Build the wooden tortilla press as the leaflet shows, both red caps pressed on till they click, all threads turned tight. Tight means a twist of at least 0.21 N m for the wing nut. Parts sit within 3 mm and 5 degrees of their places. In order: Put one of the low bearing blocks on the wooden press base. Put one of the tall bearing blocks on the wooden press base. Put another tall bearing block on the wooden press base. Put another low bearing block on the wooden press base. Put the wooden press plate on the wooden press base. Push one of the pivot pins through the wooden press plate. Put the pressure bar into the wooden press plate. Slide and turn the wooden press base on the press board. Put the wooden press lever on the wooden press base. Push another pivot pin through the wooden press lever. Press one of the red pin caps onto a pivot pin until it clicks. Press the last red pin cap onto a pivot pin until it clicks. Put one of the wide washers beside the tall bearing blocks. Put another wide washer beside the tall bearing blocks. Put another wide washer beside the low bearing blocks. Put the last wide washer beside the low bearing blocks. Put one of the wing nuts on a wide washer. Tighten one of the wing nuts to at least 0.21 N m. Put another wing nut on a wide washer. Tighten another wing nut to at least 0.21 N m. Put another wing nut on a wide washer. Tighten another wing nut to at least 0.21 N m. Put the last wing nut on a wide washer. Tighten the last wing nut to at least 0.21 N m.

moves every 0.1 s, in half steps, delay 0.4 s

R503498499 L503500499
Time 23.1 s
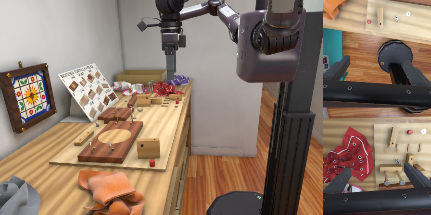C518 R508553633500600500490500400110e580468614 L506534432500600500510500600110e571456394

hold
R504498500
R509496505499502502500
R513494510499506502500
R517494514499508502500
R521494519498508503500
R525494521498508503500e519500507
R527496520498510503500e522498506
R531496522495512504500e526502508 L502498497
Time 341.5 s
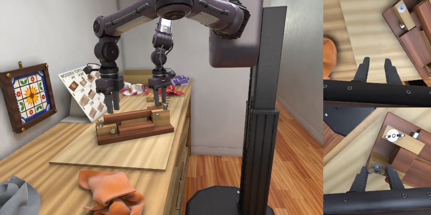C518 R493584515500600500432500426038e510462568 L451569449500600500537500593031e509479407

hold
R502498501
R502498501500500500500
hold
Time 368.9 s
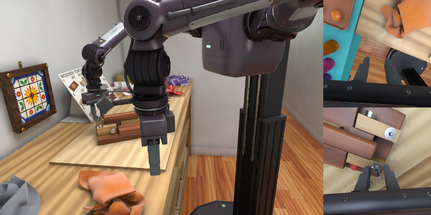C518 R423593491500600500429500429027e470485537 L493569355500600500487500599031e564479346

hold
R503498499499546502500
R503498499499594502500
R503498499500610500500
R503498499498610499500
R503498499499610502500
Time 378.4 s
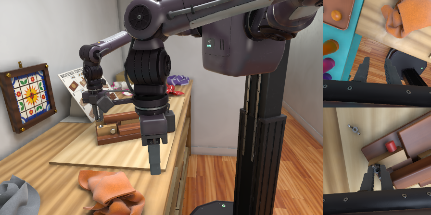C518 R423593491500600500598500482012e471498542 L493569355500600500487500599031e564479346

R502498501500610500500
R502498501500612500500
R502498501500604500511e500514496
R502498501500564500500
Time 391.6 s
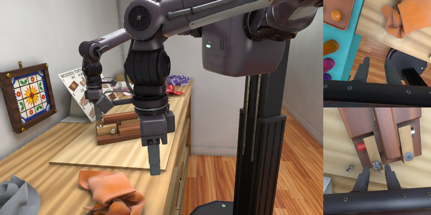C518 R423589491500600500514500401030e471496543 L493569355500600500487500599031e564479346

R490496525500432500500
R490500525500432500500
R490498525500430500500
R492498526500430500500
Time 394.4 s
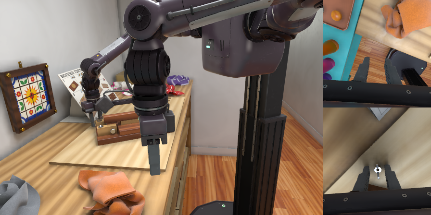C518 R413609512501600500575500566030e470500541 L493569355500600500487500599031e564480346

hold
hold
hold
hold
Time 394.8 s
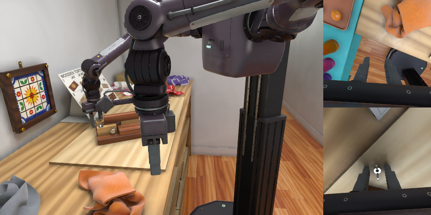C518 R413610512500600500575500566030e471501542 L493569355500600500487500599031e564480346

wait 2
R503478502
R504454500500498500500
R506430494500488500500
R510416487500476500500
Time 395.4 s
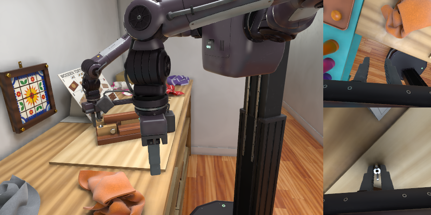C518 R413610512500600500575500566013e471501542 L493569355500600500487500599031e564480346

R513412477500456500500
R517418466501436498500
R519428463503428499500
R520442461500426500500
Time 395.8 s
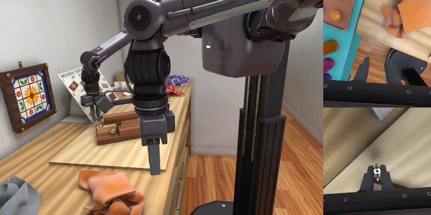C518 R413599511499600499571501571013e471496545 L493569355500600500487500599031e564480346

R521460459500424500500
R520478461500424500500
R519490460500426500500
R519496460500426500500
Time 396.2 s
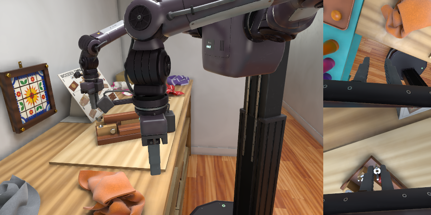C518 R416584505500600500537500593013e472485546 L493569355500600500487500599031e564480346

R520498461500424500500e492504474
R520500461500424500500e492506474
R519502463500426500500e493498468
R520502461500426500500e493502468
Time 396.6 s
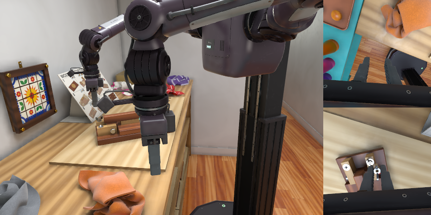C518 R420578495500600500473500596013e472480542 L493569355500600500487500599031e564480346

R520506461500424500500e493512473
R520512461500424500500e494506466
R519514463500426500500e494508466
R518514464500432500500e495510469
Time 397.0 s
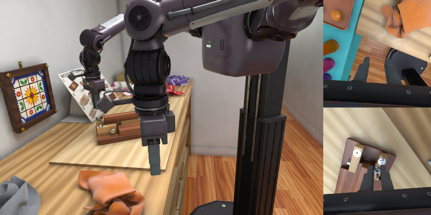C518 R424578486500600500425500566013e471479537 L493569355500600500487500599031e564479346

R515514474498448499500e495510472
R509508484498466499500e497506477
R506504494500484500500
hold
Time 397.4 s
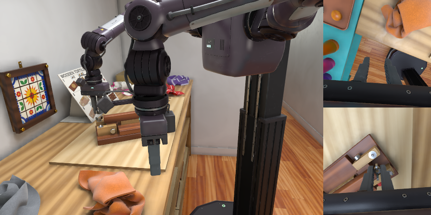C518 R428581477500600500401500515013e470480532 L493569355500600500487500599031e564479346

hold
hold
hold
R501506503
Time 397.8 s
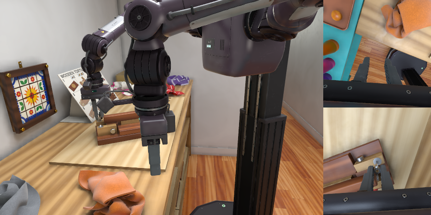C518 R430583473500600500400500493013e469481528 L493569355500600500487500599031e564479346

R502516501497498501500
R502520501
R501520503
R501524503
R501526503
R502520501
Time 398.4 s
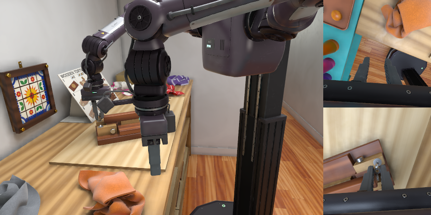C518 R430585473500600499400500493013e469482528 L493569355500600500487500599031e564479346

R503512502
R503506502
R503506502
R502504501
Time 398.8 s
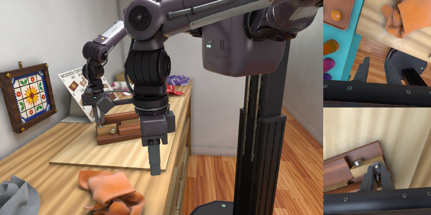C518 R429590473500600499400500493013e469485528 L493569355500600500487500599031e564479346

hold
hold
R503500502500550500500
R503500502500600500500
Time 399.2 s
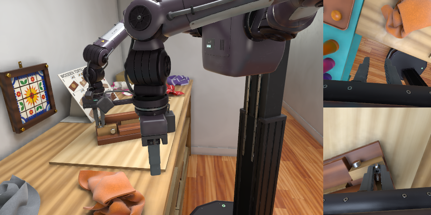C518 R429592473500600499400500493013e469486527 L493569355500600500487500599031e564479346

R503500502498616499500
R503500502498618499500
R503500502500618500500
R503500502500618500500
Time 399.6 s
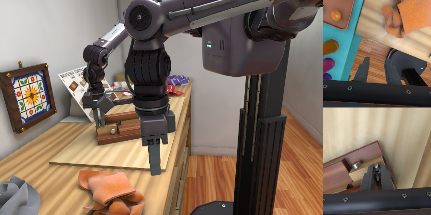C518 R429593473499600499400499508013e468487528 L493569355500600500487500599031e564479346

R503500502500618500500
R503500502500616500500e502522497
R504500500498616499500e500510493
R504500500500618500500e502500489
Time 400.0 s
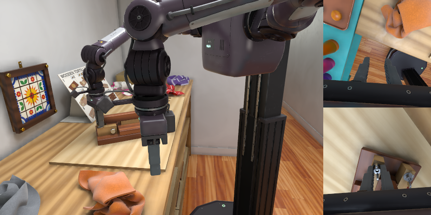C518 R429593473499600500443500582013e468493530 L493569355500600500487500599031e564479346

R504500500500618500500e500500488
R504500500500618500500e502498489
R503500499500616500500
R503500499498616499500e501504491
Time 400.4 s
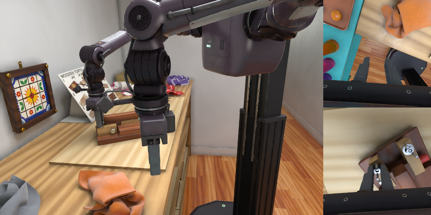C518 R429593473499600500516500599013e468497531 L493569355500600500487500599031e564479346

R502500501497616501500e500500496
R502500501500616500500e501500491
R502500501500618500500e499502490
R502500501500618500500e501504494
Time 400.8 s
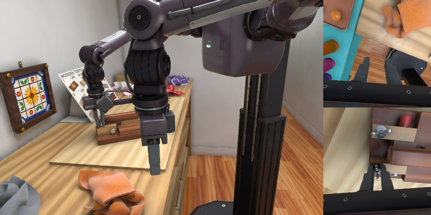C518 R429593474500600501587500549013e468498530 L493569355500600500487500599031e564479346

R502500501498618499500e500502496
R502500501497618501500e498506496
R502500501500616500500
R502500501500608500510
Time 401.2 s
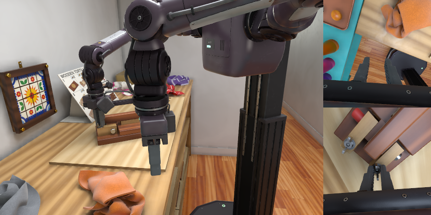C518 R429593474500600501588500453013e468497530 L493569355500600500487500599031e564479346

R502500501500568500500
R502500501500524500500
hold
R503496502499492502500
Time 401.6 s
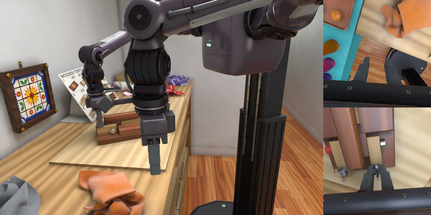C518 R429593473501600500520500402013e468499531 L493569355500600500487500599031e564478346

R503480502499452502500e498476496
R501464503499410502500e495448493
R501456503499390502500e500444488
R503462502500388500508e501454491
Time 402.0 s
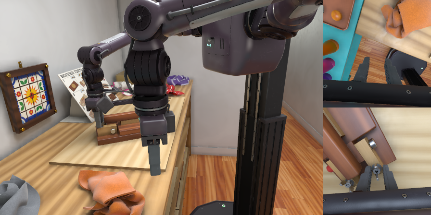C518 R429593473501600500489500401023e469501531 L493569355500600500487500599031e564479346

R503478502500388500500e501466487
R501492503502386501500
R501498503502386501500
R502498501500388500500
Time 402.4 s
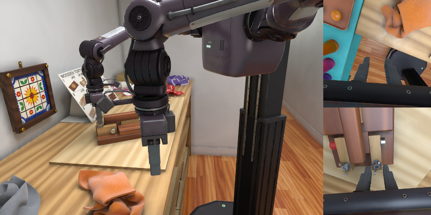C518 R429587473500600500545500410023e468492532 L493569355500600500487500599031e564479346

R502498504500388500500e502474480
R503500502500386500500e502480485
R502498501500386500500e500496488
R501500503500388500500e499506495
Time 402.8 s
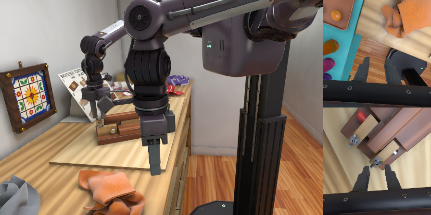C518 R429584473500600500597500475031e469485530 L493569355500600500487500599031e564479346

R501500503500388500500e499508495
R501498503500388500500
R502498504500386500500e500500493
R503498502499386502500e498508499
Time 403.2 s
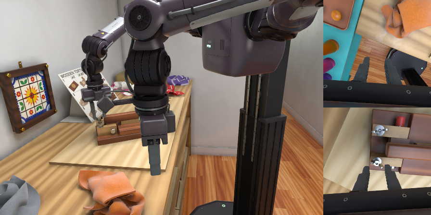C518 R429584473500600500582500557031e469482528 L493569355500600500487500599031e564479346

R503500502500386500500
R501498503500388500500e499502490
R501498503500388500500e499506495
R502500504500386500500e499506495
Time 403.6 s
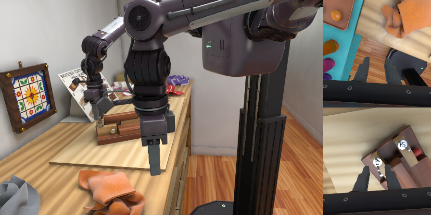C518 R429584473500600500510500599031e469481528 L493569355500600500487500599031e564479346

R502498501500386500500e499506495
R502498501500388500500e499506495
R501500503500388500500e500502493
R501498503500386500500e499506495
